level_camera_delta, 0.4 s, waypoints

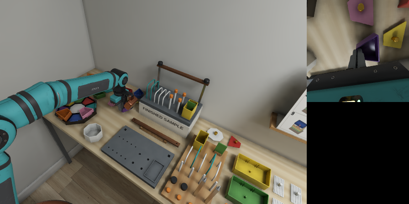R -149 719 710, 0 100 0, 55 0 84, 2. Base. Camera 764, 5 68 73, 100 -7 0

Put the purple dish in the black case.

R409446499500424500498 B500500500
